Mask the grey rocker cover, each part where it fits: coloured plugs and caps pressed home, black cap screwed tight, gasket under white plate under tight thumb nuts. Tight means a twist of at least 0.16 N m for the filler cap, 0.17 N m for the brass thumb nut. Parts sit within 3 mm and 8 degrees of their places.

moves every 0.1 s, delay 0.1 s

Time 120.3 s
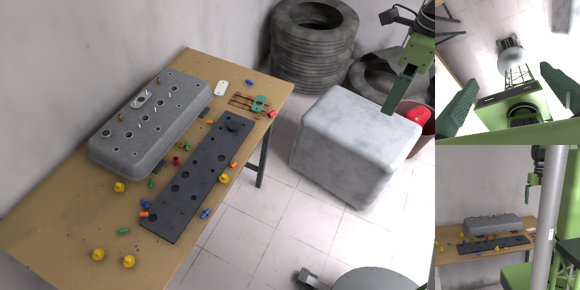C551 R591611376500600500559500581104e649459332

hold
R500502500
R500506500e500506500
R500511500e501512499
R500516500e502518499
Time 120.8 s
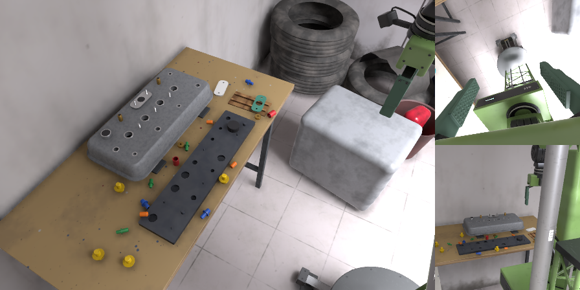C551 R591614376501600500559500581104e649461332

R500521500e499520501
R500526500e495522504
R500526500e496521503
R500522500e499521501
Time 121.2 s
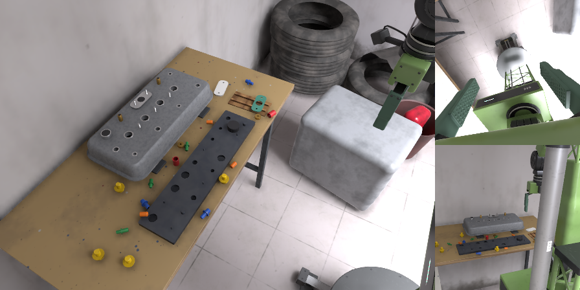C551 R591624376501600500559500581104e647470333

R500520500e500521500
R500519500e501520499
R500520500e500521500
R500519500e501520499
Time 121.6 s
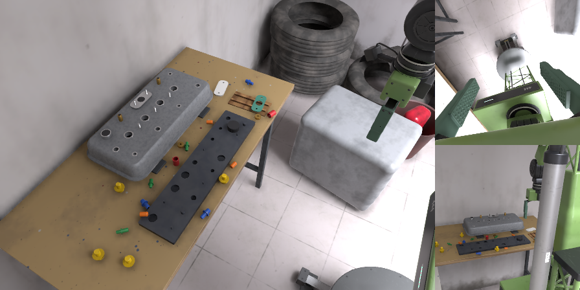C551 R591633376500600500559500581104e648479333

R500520500e500521500
R500521500e499521500
R500520500e500521500
R500520500e501521499
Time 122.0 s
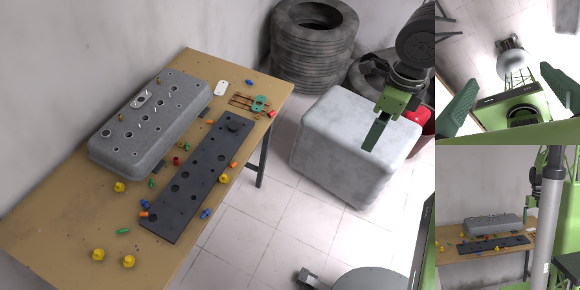C551 R591642376501600500559500581104e648488333

R500521500e500521500
R500521500e500521500
R500520500e501521499
R500521500e500521500
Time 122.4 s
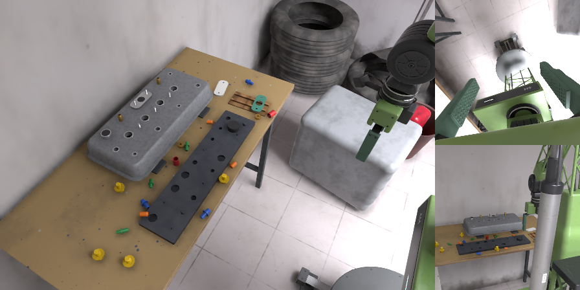C551 R591651376500600500559500581104e648497333

R500521500e500521500
R500518500e502521498
R500514500e506520495
R500509500e505514496
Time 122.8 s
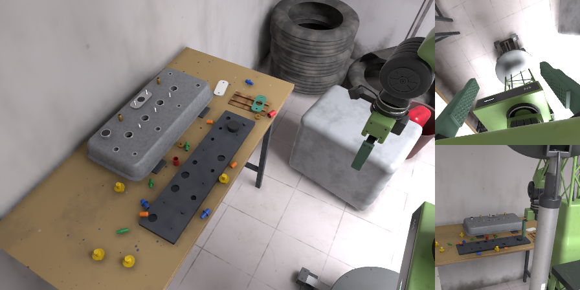C551 R591658376500600500559500581104e649505333

hold
hold
hold
hold
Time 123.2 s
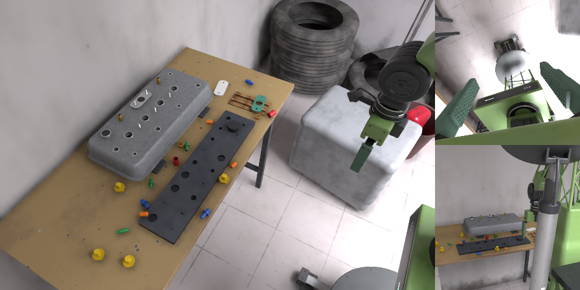C551 R591659376500600500559500581104e649507332

hold
R498495500
R495491501
R483495505500500499500
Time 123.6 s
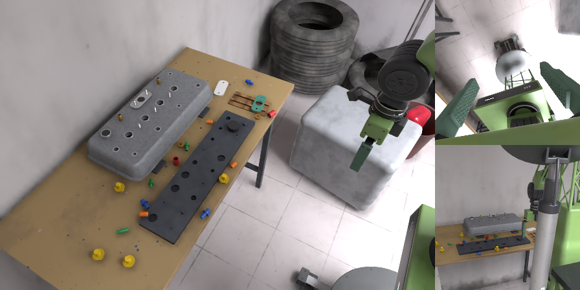C551 R590657376500600500559500580104e651507331

R470504510499499498478
R460517513498498498500
R458525513498499498460
R456531514498499497463
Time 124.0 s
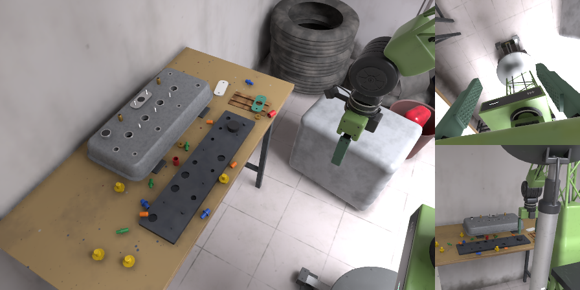C551 R575663381504600498558500581077e633509343

R454532514498498497460
R454533514498498497466
R455532514498498497474
R455532514498498497500
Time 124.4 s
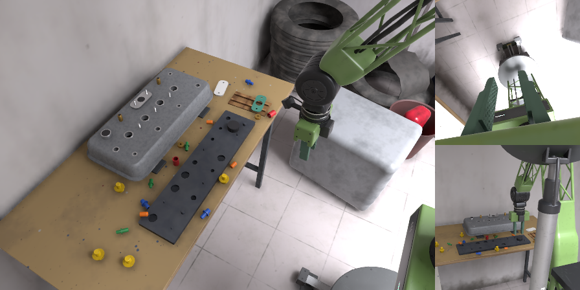C551 R555677387509599495556499583022e605518357

R455532514498498497500
R454532514498498497500
R454532514498498497500
R455532513498498497500
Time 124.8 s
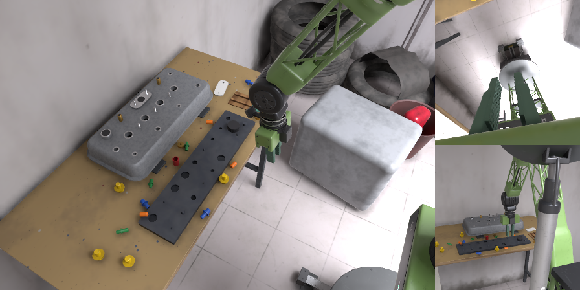C551 R536690393515599492553499585023e581530368

R455532514497498497500
R455532514497498497500
R455532514498498498500
R459531512499498498500
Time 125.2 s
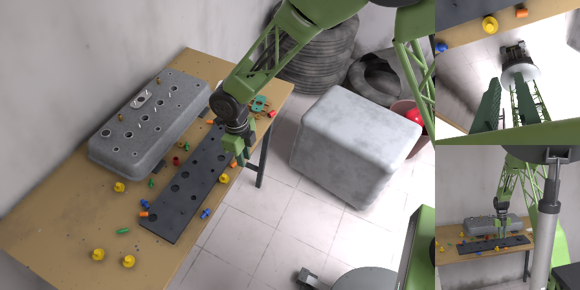C551 R516704399520597488551500586023e560546377

R466529511499498498500
R476527507
R485525504
R494518501500500500500
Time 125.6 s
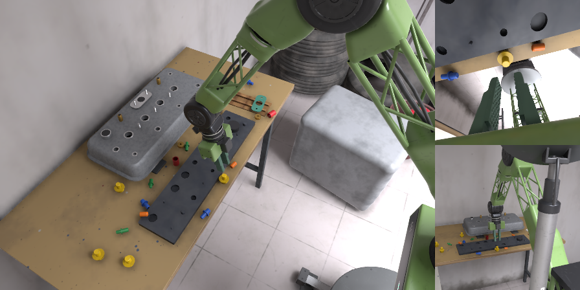C551 R505716402522597488549500587023e548558381

R498512501
R500505500
R500502500
hold
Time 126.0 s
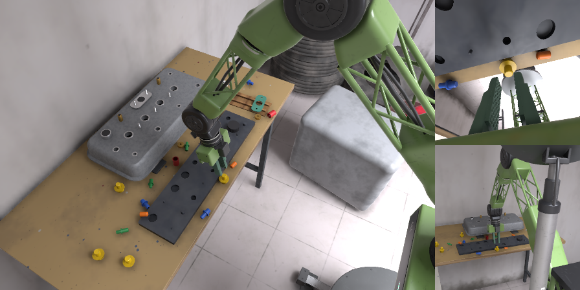C551 R505719402523597488549500587023e546560382

hold
R503508499499500500500
R505515499
R505519499
R504517498
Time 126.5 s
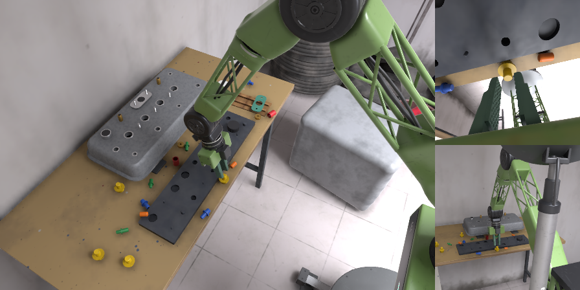C551 R506724402523597487549501587023e544563384

R504514498
R503510499
R501504499
hold
